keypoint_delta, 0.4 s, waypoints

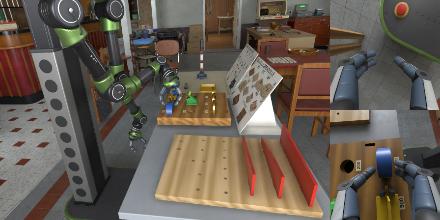R -2 459 1117, -11 81 -57, -99 -1 17, 43, tips 0 -30 145, 12 29 147, -12 30 147. L -241 904 1366, 19 97 -15, -97 17 -18, 40, tips 0 29 146, 12 -28 147, -12 -28 147. Base. Camera 1284, -3 40 91, 100 7 0

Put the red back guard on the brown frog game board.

R500438500504500499495500501t500499500i500500500m500500500 L500500500496501499504499501t500500500i500500500m500500500 B501500500
